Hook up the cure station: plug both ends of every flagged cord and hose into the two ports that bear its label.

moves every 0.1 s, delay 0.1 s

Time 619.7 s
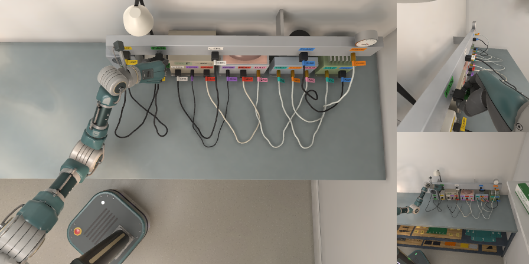C582 R466763346506580560600497494009t515532624i515566625m507545562r490543556l478542551e402775260

hold
R496501504
hold
hold
R498501501t503529488
R500501499t502522492i504474490
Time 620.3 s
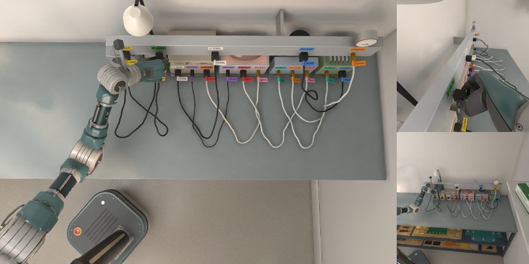C582 R466763347506579560600497494008t514533623i515567625m507545562r490544556l478542550e402774260

R500501499t500508498i501491498
Rt499500500i500501500
Rt500499500i500501500
Rt500498500i500501500
R499500499t500498500i500501500
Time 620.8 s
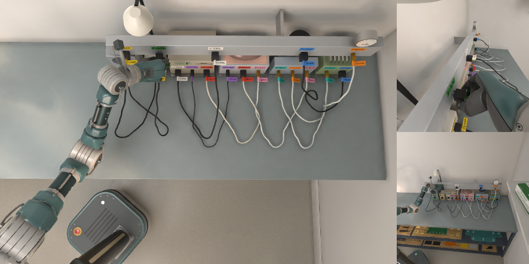C582 R466763347505579561600497495011t514531624i514570625m507545562r490544556l478542550e402775260

Rt500493500i500504500m500499502r500499501l500499501
Rt501490500i501507500m500499506r500499502l501497503
R500499498r500498506l500499504
Ri501502500m500500506r500499504l501499503
R500499498500500499500i500498500m499500506r500498506l501500506
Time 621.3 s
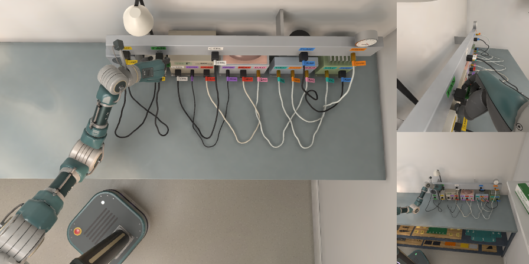C582 R466764347505579560600497495024t515521624i515577625m507544568r490542559l478540554e402775260

R500499498497498494500i500497500m499500505r500499505
R499499498494495487500r500499505
R498499499493495484500t500500501m500500502r500500502l500500502e512507489
R498499499493495483500r500500501
R498498498494495482500
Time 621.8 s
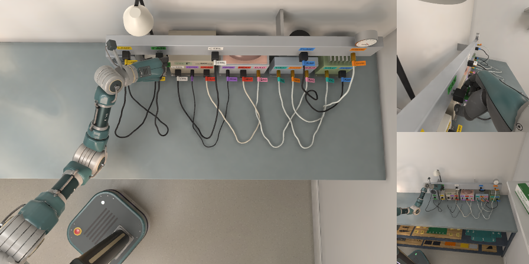C582 R466764347517582554598479502024t515520624i515574625m506544574r490540566l479539559e405777257

R498499497494495482500
R498500495495496482500
R498500492496497482500t500504500i500497500
R498500489497497483500t500506500i500495500
R498500488497498486500t500506500
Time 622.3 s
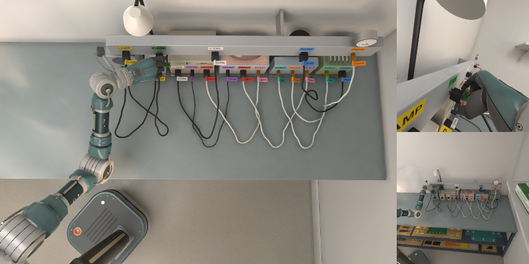C582 R466763344543577548583446513020t515523625i515572625m506544574r490540566l478539560e410784246

R499500492498499492500t500504500i499495500
R500500496t500505499i500495499
R500500499500500499500t501514496i501486496m500500498r500500498l500500498
Rt500501500i500497500m500500501r500500501l501500500
Rt500501500i500498500m500499500r500500501
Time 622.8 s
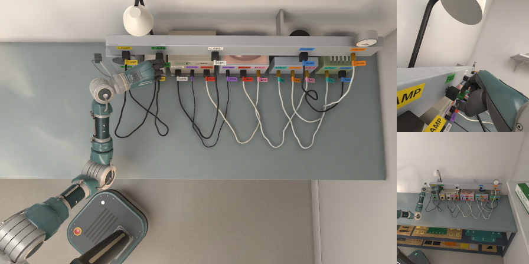C582 R466764342548574547578440515003t515535623i516561624m506544573r490540565l478539559e411785243

Rt501505499i501495499m500500498r500500498l500500499
Rt502517494i503484494m500500497l500500497
Rt503527489i505475489m500500497
Rt502520492i504480492m500500497r500500497l501501497
Rt500507498i501494499m500500497r500500497
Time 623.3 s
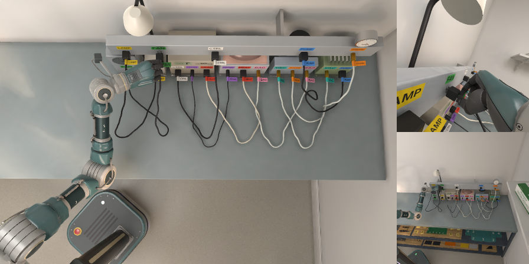C582 R466763342548574547578440515000t517542621i517553621m506543571r490540563l479539557e411785243

R500500501t500504499i501498500m500500497l501501498
R499500506t499505498i499496499m500500497r500500497l500500498e503495504
R498501508t499501500i499501500m500500497l500500498
R497503510t499496501i498506502m500501498r500501498l500501499
R497504512i499506502m500501501r499501500l500500501
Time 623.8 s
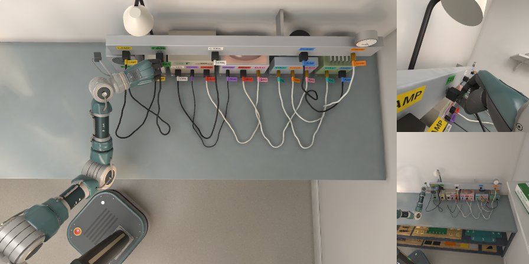C582 R466763343549574547578440514000t516541622i517552622m506543566r490540559l479540553e412784244

R497504513m500500502r499501502l500500502
R497504514m500500503r500500503
R496505514l501499502
R496506513m500500502
R495507513r500500501
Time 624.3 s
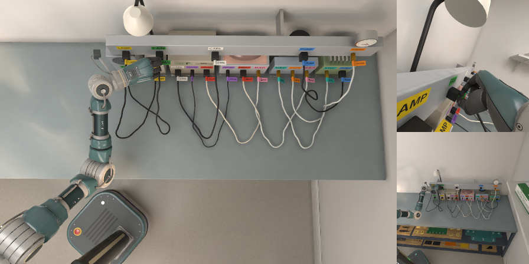C582 R465763344549574546578439513000t516538622i517553622m506544569r490541562l479540556e411783247

R495508513
R495508513m500500501
R498506510
R503502505
R506500501
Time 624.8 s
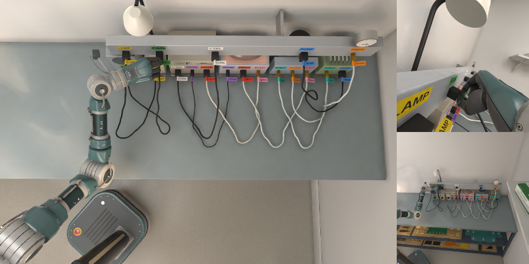C582 R464763344549574546578439514000t516538622i516556622m507544570r490541562l479539556e411783247

R504500499
R502501498
R500501499
hold
Rt500501500i499503502
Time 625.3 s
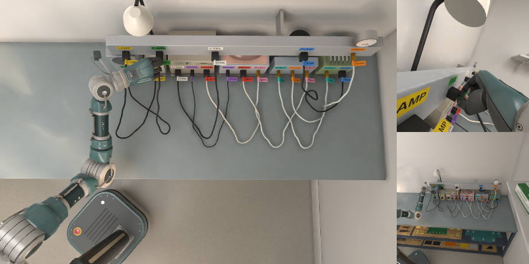C582 R465763344548574547578440515000t516537622i517554622m507544570r490541562l479539556e411784245

hold
Ri499503501l500500501
Rt499496501i499506501m500500502r500500502
Rt499491502i499510502l500500502
Rt499490502i499510502m500500502r500500502
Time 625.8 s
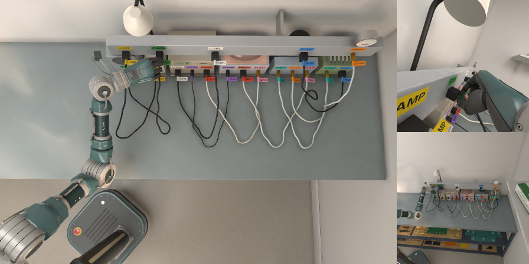C582 R466763344548574547578440515000t516536623i516558624m507544571r490541563l479539557e411784245

Ri499508502m500500502r500500502l500500502
Ri499506501
Ri499505501r500500502
hold
R498495495501499501500t500497500i500503500
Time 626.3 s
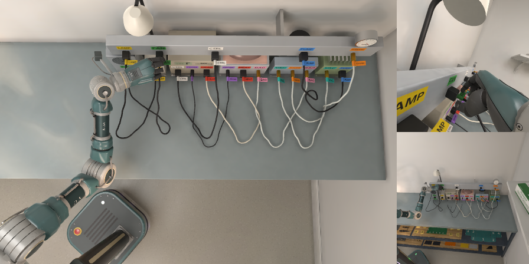C582 R466763344548574547578440515014t515527625i515568626m507544574r490540566l479539559e411784245

R494488487502498503500i500501500
R493485481504497507500e500504495
R496488479505496511500e500504493
R500491480506495513500
R502494483506495514500
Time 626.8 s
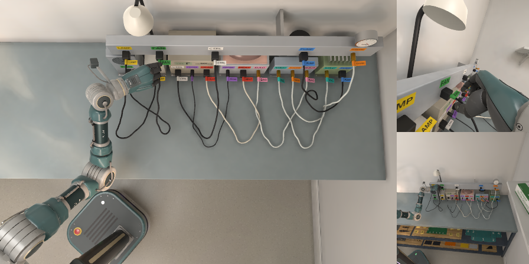C582 R463758337536576554584449516017t515525625i515570626m507544574r490541566l479539559e411786242

R502497487504497516500
R502498490503498517500
R502498491502498516500
R503499491502498516500
R503500491502499516500
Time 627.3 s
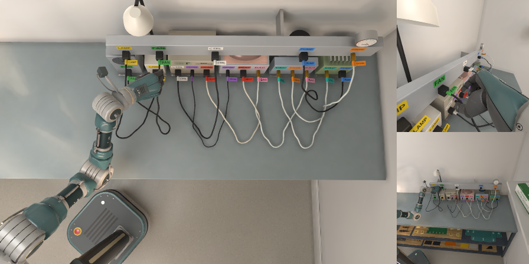C582 R464757331510579561595474518017t515525625i515570626m507544574r490541566l479539559e409786244

R502500492502500516500
R502499493502500514500
R501499494501499511500e503494508
R501500495500499507500e504496504
R500499497500500503500
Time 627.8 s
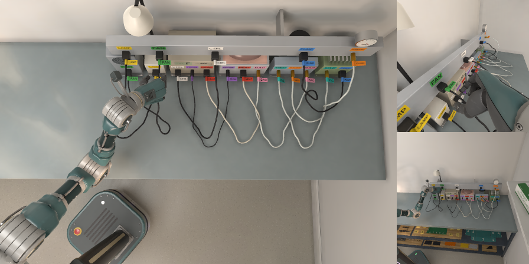C582 R464757328489577563598499519017t515525625i515570626m507544574r490541566l479539559e408782250

hold
hold
R500500499
B498498500
B492494500
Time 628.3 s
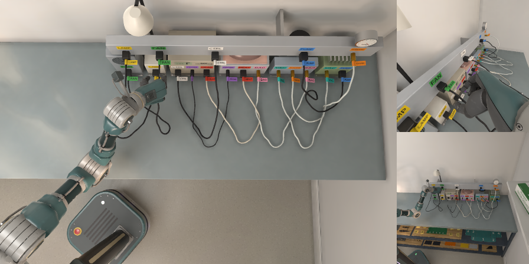C582 R464757328488577563598500519017t515525625i515570626m507544574r490541566l479539559e408782250

B484487500
B475480500
B468473499
B461468499
B456464499
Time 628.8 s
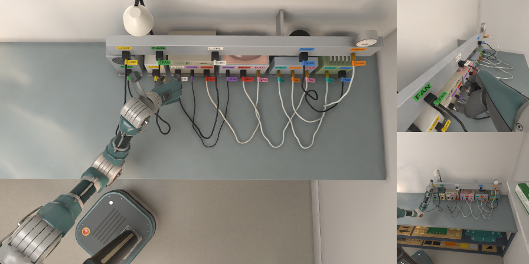C582 R479757328488577563598500519017t515525625i515570626m507544574r490541566l479539559e420782250

B452461500
B449459500
B448457500
B448457500
B449458499
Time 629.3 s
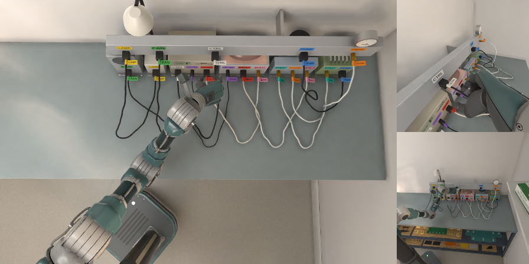C582 R514757328488577563598500519017t515525625i515570626m507544574r490541566l479539559e454782250

B451461499
B455464500
B461468500
B467473500
B474478500
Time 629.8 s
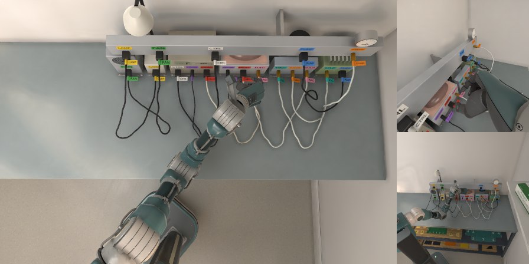C582 R549757327488577563598500519017t515525625i515570626m507544574r490541566l479539559e491782249

B481485500
B490492500
hold
hold
hold
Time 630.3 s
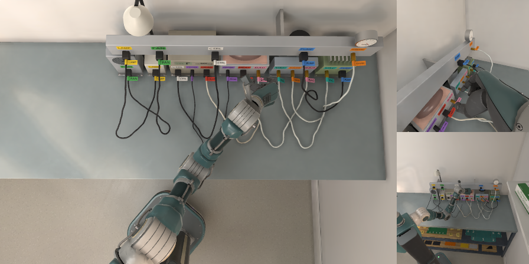C582 R555757327488577563598500519017t515525625i515570626m507544574r490541566l479539559e498782249

hold
hold
hold
hold
hold
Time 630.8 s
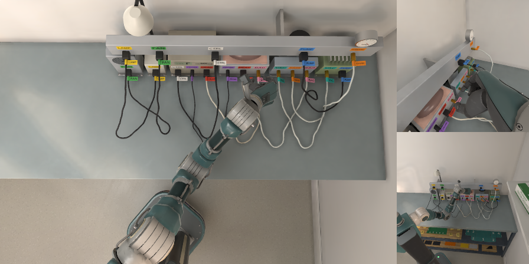C582 R555757327488577563598500519017t515525625i515570626m507544574r490541566l479539559e498782249

hold
R496512498499500497500
R492527498499500493500
R489540498498500490500
R487547498498501489500
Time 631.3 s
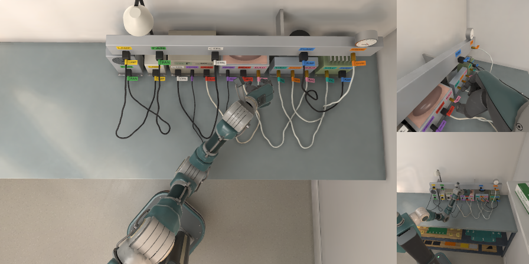C582 R553765327494578562598493519017t515525625i515570626m507544574r490541566l479539559e495786245

R486550498498501488500e482524465
R486551498497501488500e483520465
R487550500497501487500e481516470
R487548503497502486500e480511477
R490537509496503484500
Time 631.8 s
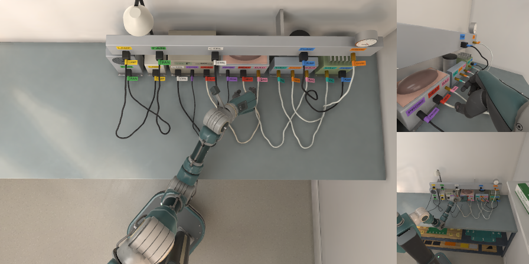C582 R547792327513581557594472518017t515525625i515570626m507544574r490541566l479539559e485798228

R493524515496503483500
R495515518496504482500
R496512518496504483500
R497508516496504486500
R498505511497503489500
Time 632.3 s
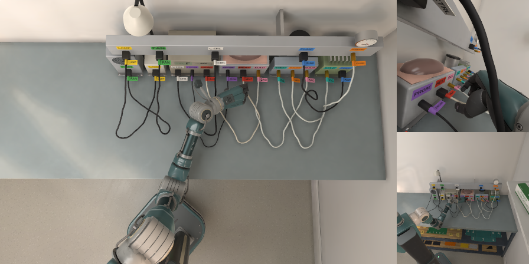C582 R544804335541577549583446515017t515525625i515570626m507544574r490541566l479539559e478798228

R499502505
R500500500500500498500
hold
hold
hold
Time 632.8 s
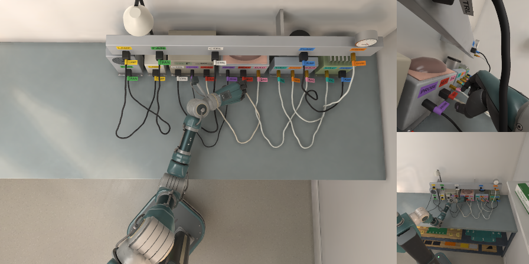C582 R544805338548574547578440515017t515525625i515570626m507544574r490541566l479539559e477797231

R504506501500501500500t500502500i500497500
R508513504
R509515507
R509514508i500498499
R505508509t500501500
